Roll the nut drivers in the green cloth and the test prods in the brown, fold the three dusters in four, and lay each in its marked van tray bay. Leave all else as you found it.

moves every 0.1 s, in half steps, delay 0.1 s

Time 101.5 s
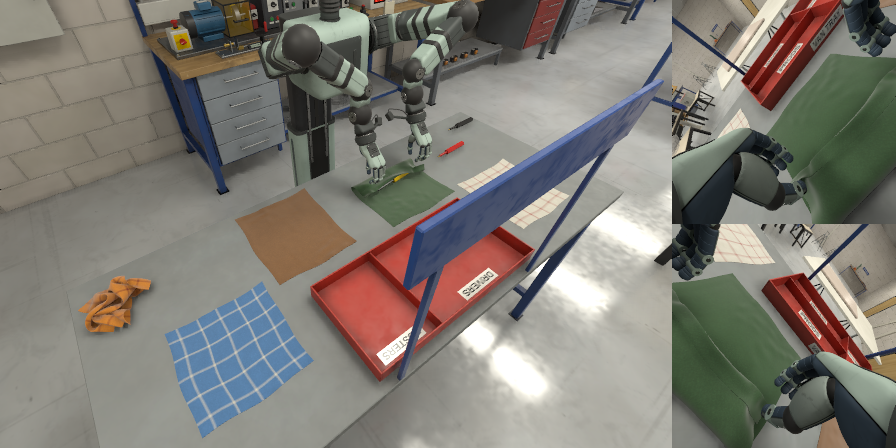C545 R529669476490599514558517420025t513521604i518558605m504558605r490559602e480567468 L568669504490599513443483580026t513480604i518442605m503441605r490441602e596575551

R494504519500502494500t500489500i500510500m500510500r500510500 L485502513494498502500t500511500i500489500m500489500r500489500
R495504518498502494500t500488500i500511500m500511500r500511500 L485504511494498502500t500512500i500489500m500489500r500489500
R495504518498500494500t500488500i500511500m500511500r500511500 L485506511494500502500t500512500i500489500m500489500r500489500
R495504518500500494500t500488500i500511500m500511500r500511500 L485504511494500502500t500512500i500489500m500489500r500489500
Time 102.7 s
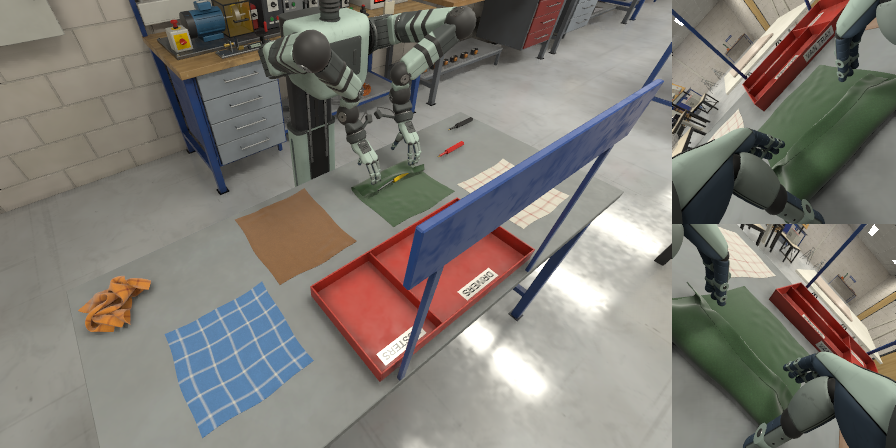C545 R527673487503599513558509419081t512490603i518588605m503589606r490590603e486571469 L559673510486599501442491581081t512510603i518413605m503411605r489410602e594579547

R492510513 L492510513499500498500
R489510512497500499500 L489510512
R491510511 L491510511
L494506508499500498500
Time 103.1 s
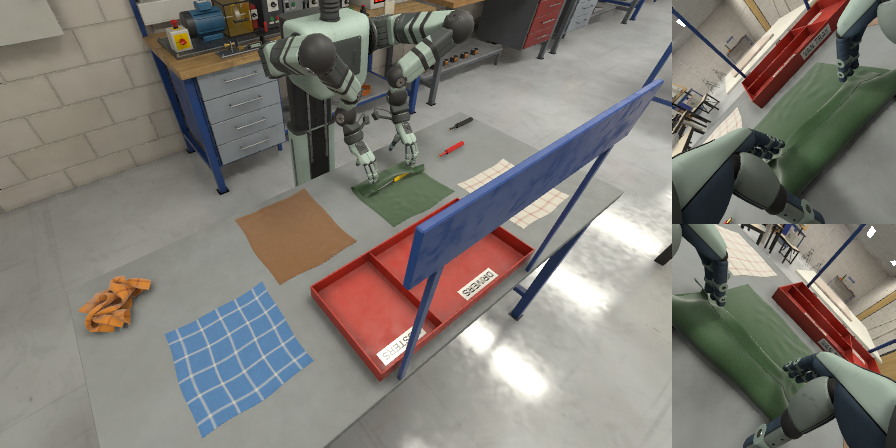C545 R525675489504599512558507419081t512489603i518588605m503589606r490590603e490573470 L557675512487599500442492581081t512510603i518413605m503411605r489410602e592580544

R497500505
hold
hold
hold
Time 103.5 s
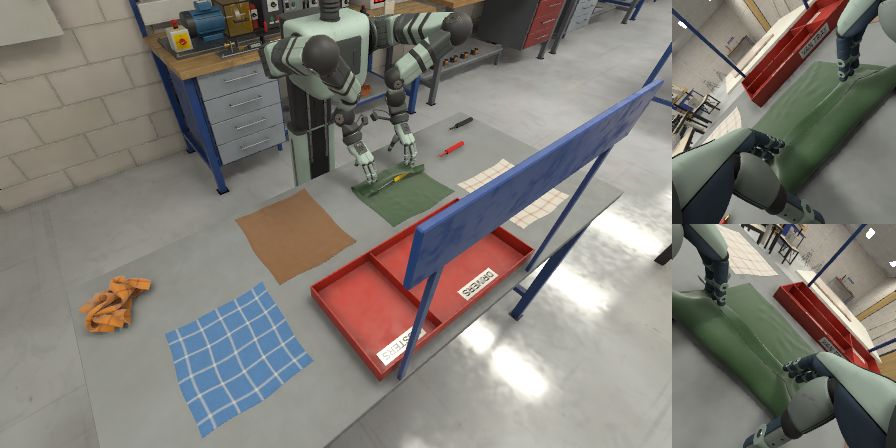C545 R525676490504599512558507419081t512489603i518588605m503589606r490590603e491574471 L556676513488599500442493581081t512510603i518413605m503411605r489410602e591581543

hold
R500500500 L498498501
L497500499
hold
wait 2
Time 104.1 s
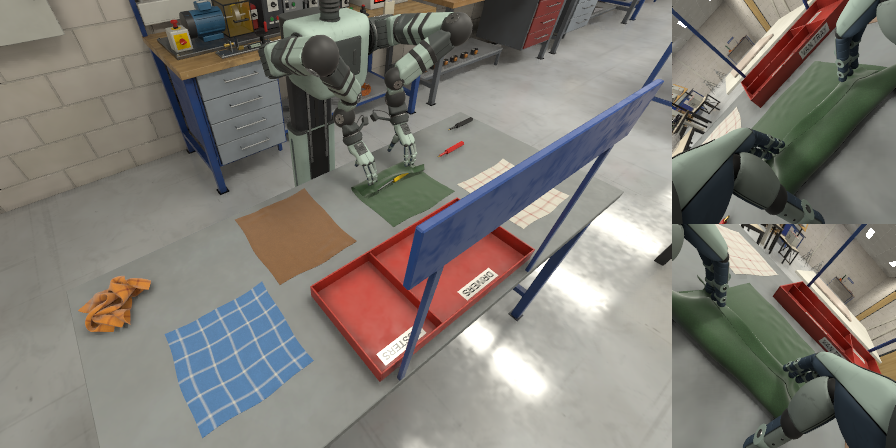C545 R525676490504599512558507419081t512489603i518588605m503589606r490590603e491574471 L556676513488599500442493581081t512510603i518413605m503411605r489410602e591581542

L499498503
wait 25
R501500502 L499500503
R499504503 L499504503
R497506505 L499506503
R497506505 L497506503
R499506503 L497506503498500501500
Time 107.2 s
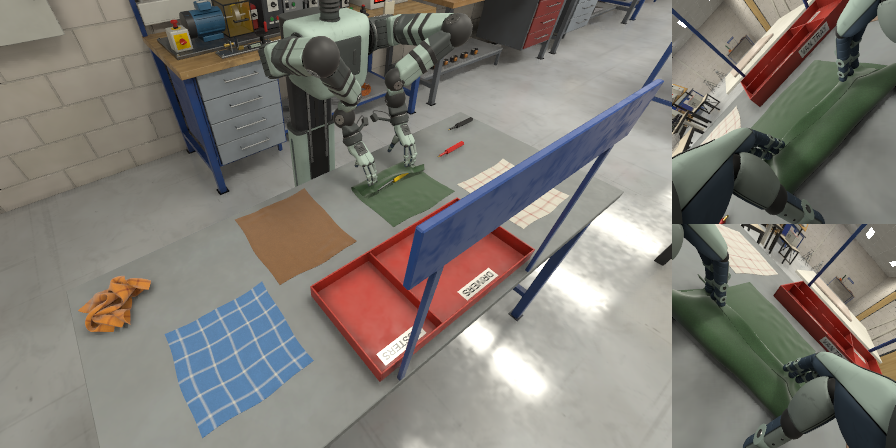C545 R525677490504599512558507419081t512489603i518588605m503589606r490590603e492575471 L557677513488599500442493581081t512510603i518413605m503411605r489410602e591582542

R499506503 L497506503
R497506503 L499506503
R497506503 L497506505
R497506503 L497506505e504514501
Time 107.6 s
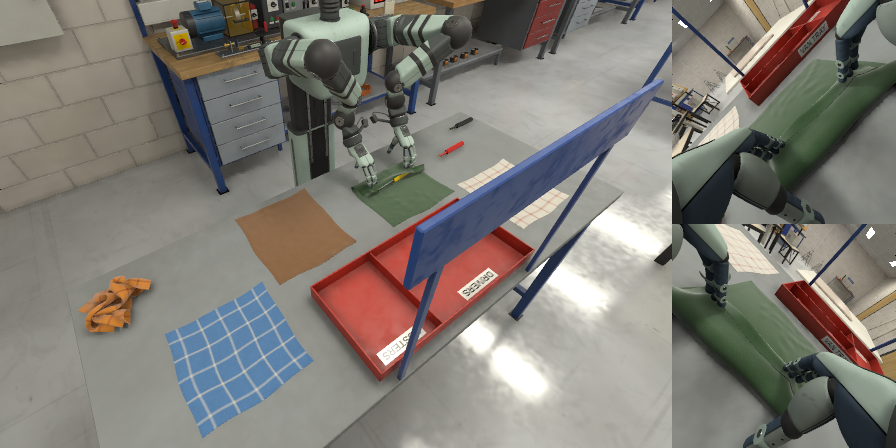C545 R525679491504599512558507419081t512489603i518588605m503589606r490590603e492577471 L556679513487599499442493581081t512510603i518413605m503411605r489410602e591584542

R497506503 L497508503
R501496502 L498498501
hold
hold
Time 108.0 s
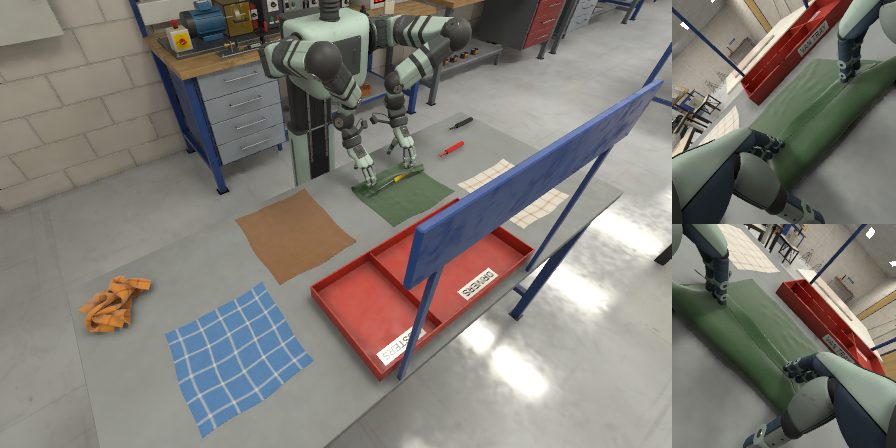C545 R525679491504599512558507419081t512489603i518588605m503589606r490590603e492577471 L556679513488599499442494581081t512510603i518413605m503410605r489410602e591585542

hold
hold
Lm501500501
hold
R500498500 L500498500
